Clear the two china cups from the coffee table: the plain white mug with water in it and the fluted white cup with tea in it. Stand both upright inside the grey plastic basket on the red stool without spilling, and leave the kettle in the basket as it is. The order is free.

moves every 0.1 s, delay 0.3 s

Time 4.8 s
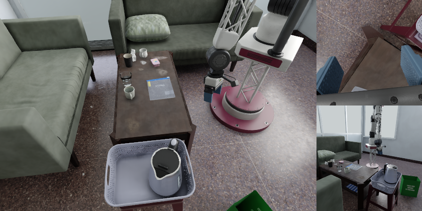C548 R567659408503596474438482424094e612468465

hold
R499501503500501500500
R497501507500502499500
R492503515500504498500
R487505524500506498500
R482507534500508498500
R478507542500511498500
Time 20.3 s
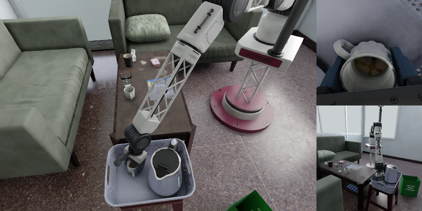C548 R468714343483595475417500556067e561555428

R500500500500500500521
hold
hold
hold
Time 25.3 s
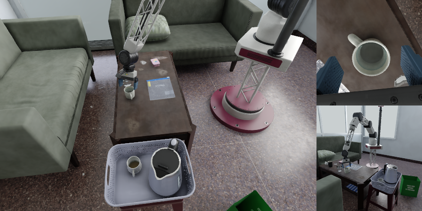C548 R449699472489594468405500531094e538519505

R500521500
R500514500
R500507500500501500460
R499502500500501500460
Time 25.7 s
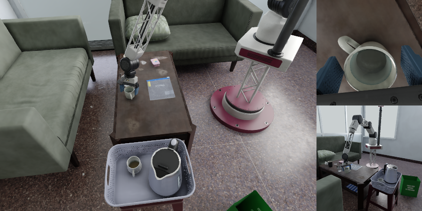C548 R449710472489594468405500531094e535529505

R500502500500500500460
R500501500500500500460
R500500500500500500460
R500500500500500500490
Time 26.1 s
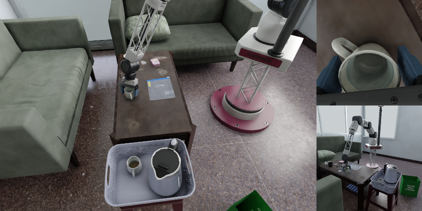C548 R449713472489594468405500532077e534532504

R500500500500500500490
R500500500500500500490
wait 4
R500496500
R500491500
R500483499
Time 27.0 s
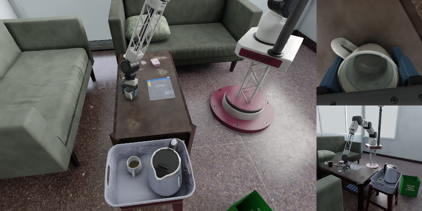C548 R449713472489594468405500532070e533532504

R500477497
R500475493500499500500
R502477488500498500500
R503478482500497500500
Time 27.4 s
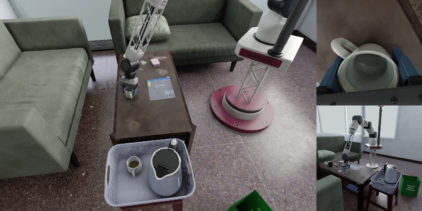C548 R449710472489594468405500532070e535530504

R503478476500497500500
R503480469500497500500
R503480463500496500500
R505481456500495500500
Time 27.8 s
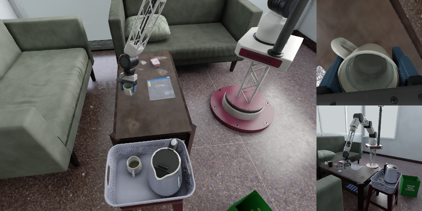C548 R450700467490594468404500530070e538522502

R505482452500494500500
R506486447500494500500
R506488446500494500500
R506489445500494500500
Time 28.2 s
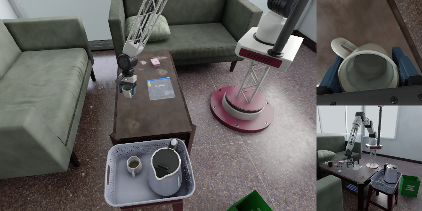C548 R451692452492594467403500524070e542517493

R506489445500494500500
R506490444500494500500
R506492445499494500500
R507494445499494500500
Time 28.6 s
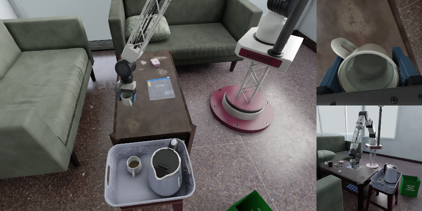C548 R454687429495594467401500515070e546516480

R507493444500495500500
R506492444500495500500
R505492445500495500500
R506494445500495500500
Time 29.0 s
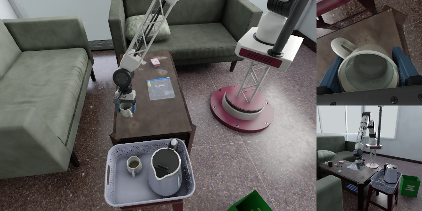C548 R457684405498594466400500506070e550519468

R506492444499495500500
R506493444499495500500
R507494444500495500500
R506494444500495500500
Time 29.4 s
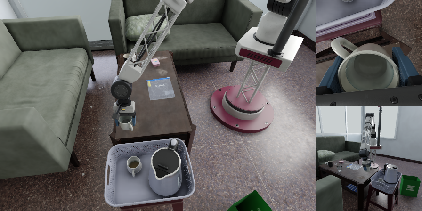C548 R459681381500594467400500499070e554523455

R506495445499495500500
R506496446499495500500
R506498449500496500500
R505499453500496501500
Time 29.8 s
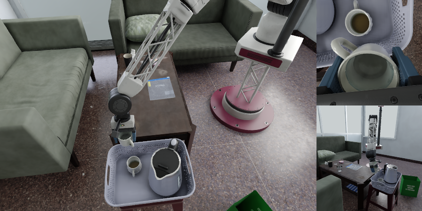C548 R462678357503594467400500491070e558531443

R504501458500497501500
R504503463499497500500
R503504468499498500500
R503506473500498500500
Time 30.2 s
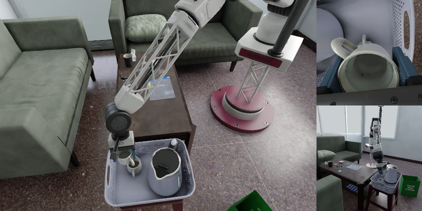C548 R464677337505594467401500485070e561541433

R503508478500498500500
R502510486
R501509490
R500507494
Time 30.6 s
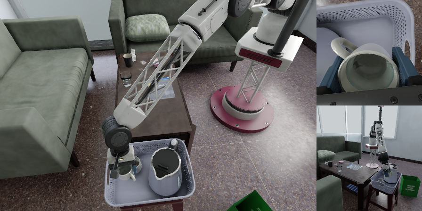C548 R466679320506594467402500481070e563551426

R500504497
R500502500
R500501500
hold
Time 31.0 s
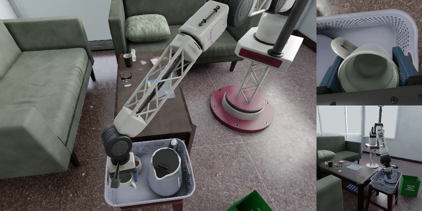C548 R466683315507594467402500480070e564558423

hold
hold
hold
hold
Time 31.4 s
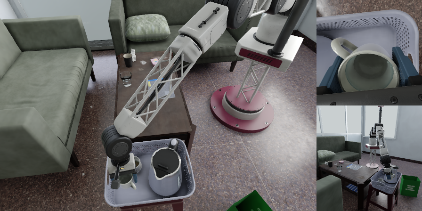C548 R466684315507594467402500480070e563559423

hold
hold
hold
hold
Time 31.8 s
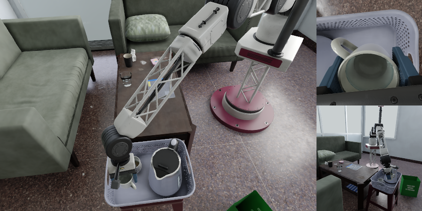C548 R466684315507594467402500480070e563559423

R500502500
R500506500
R500513500
R500518500
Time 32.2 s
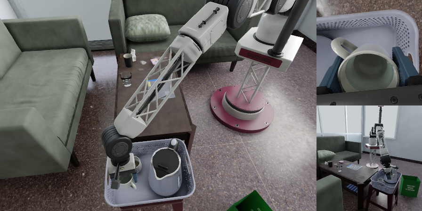C548 R466684315507594467402500480070e563559423

R500525500
R500531500
R501537501
R500536500
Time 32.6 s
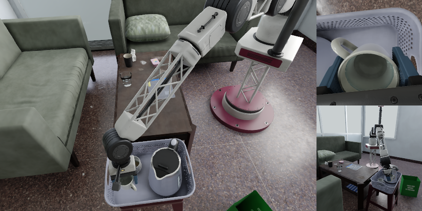C548 R466690315507594467402500480070e563563423

R500532501
R500525500
R500516500
R500510500
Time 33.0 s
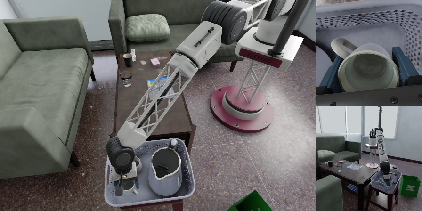C548 R466704315507594467402500480070e562575422

hold
R500500500
hold
hold
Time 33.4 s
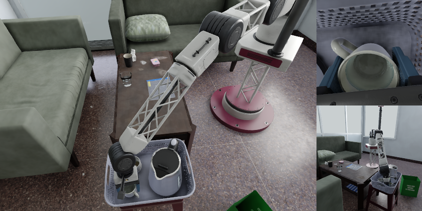C548 R466713315507594467402500480070e562583421

hold
hold
R500500500500499500518
hold
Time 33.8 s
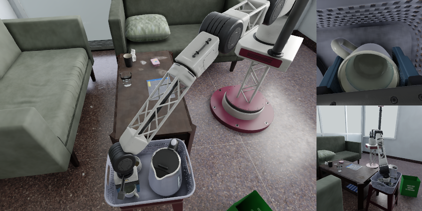C548 R466713315507594467402500480070e562583421

R500500500500500500500
hold
hold
hold
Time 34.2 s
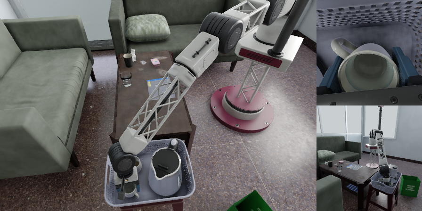C548 R466713315507594467402500479070e561583421

hold
hold
hold
hold
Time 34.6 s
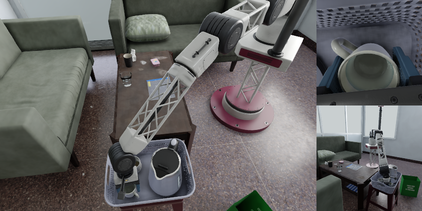C548 R466713315507594467402500479078e561583421

R500497500
R500492500
R500482500
R500472500
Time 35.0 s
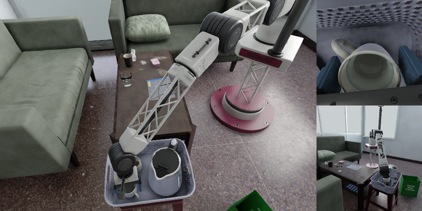C548 R466713315507594467402500479088e562583421

R499461503500500500506
R500452508
R499449515500501499500
R499449523500502499500
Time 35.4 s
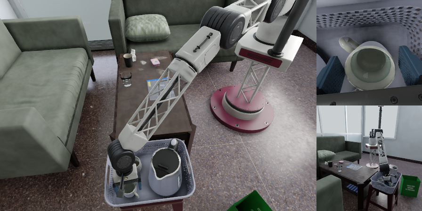C548 R467707315507594467402500479088e562576422

R498452530501502500500
R498454533501502500500
R499461532500502500500
R499466526500502500500e501458516
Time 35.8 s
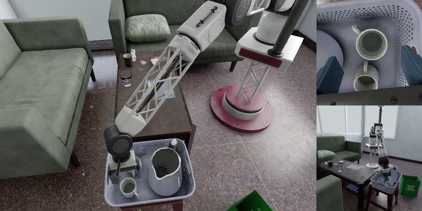C548 R466685321507594466402500481094e562555426

R499475519
R499484513501501499500
R500492507
hold
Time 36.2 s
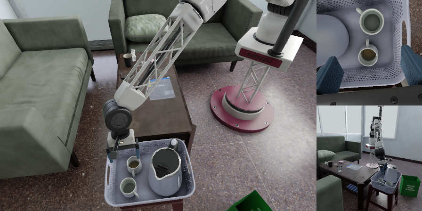C548 R466667334505594466401499484094e564533434

R500500500500500500500
hold
R500500500
hold
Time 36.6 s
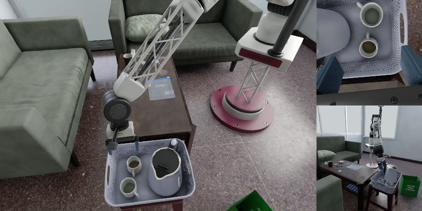C548 R466663338505594467401500485094e564528436

hold
hold
hold
hold
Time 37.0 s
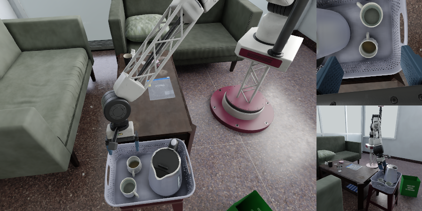C548 R465663338505594467401500485094e564528436

hold
hold
hold
hold
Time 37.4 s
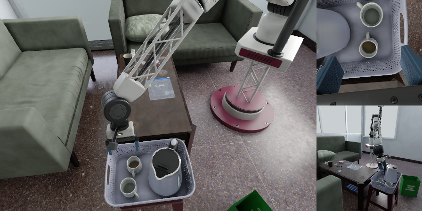C548 R465663338505594467401500485094e564528436

hold
hold
hold
hold
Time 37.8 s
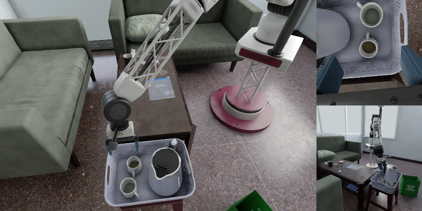C548 R465663338505594467401500485094e564528436

hold
hold
hold
hold
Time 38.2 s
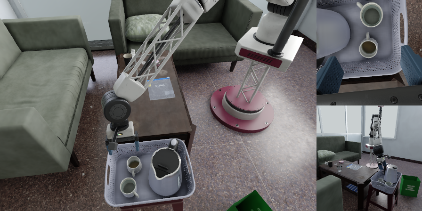C548 R465663338505594467401500485094e564528436

done
